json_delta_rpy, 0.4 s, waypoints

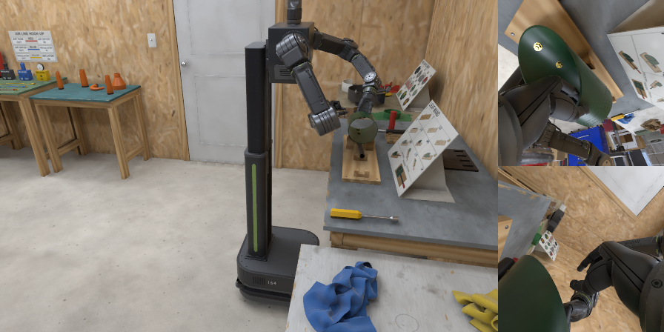R 295 102 1055, 91 41 -7, -39 90 21, 10, tips 12 23 105, 13 55 105, 5 37 63, -8 34 56, -18 33 50. L 404 15 1073, 0 -100 -9, 26 -8 96, 0, tips 15 -37 103, 18 -46 105, 4 -45 106, -11 -48 101, -23 -54 92. Base. Camera 270 -1672 1595, -23 87 -43, 97 24 -3

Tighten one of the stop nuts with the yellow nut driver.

{"right": {"position": {"x": -0.1, "y": -0.2, "z": 0.0}, "index": {"index_x": -0.6, "index_y": 0.9, "index_z": 0.3}, "middle": {"middle_x": -0.1, "middle_y": -0.3, "middle_z": 0.4}, "ring": {"ring_x": 0.0, "ring_y": 0.2, "ring_z": 0.3}, "little": {"little_x": 0.3, "little_y": 0.5, "little_z": -0.3}}, "left": {"position": {"x": -3.1, "y": 4.5, "z": -2.1}, "rotation": {"roll": 0.1, "pitch": -2.6, "yaw": -1.2}, "thumb": {"thumb_x": 3.5, "thumb_y": -36.0, "thumb_z": -25.5}, "index": {"index_x": -2.8, "index_y": 24.9, "index_z": -15.0}, "middle": {"middle_x": 0.3, "middle_y": 15.7, "middle_z": -9.1}, "ring": {"ring_x": 1.0, "ring_y": 2.3, "ring_z": -1.3}, "little": {"little_x": -0.4, "little_y": 2.9, "little_z": -0.8}}, "base": {"forward": -0.1, "left": 0.0, "turn_left": 0.0}}
